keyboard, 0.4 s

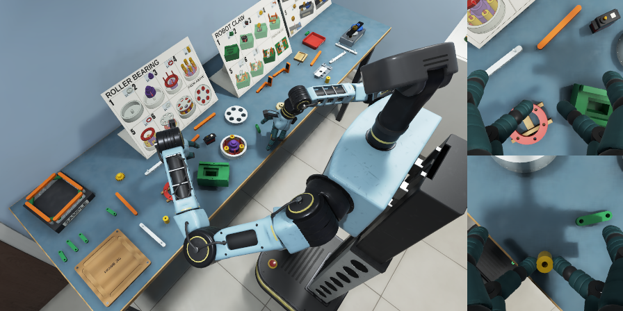R 148 993 745, -39 92 -4, -11 0 99, 112, tips 19 -66 131, 19 66 131, -19 14 129, -19 -16 129. L -191 899 592, -6 91 41, 99 0 15, 112, tips 19 66 131, 19 -66 131, -19 -21 131, -19 21 131. Base. Camera 1030, 0 84 54, 100 0 0

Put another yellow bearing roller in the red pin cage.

R> a16 r37 s1 e3
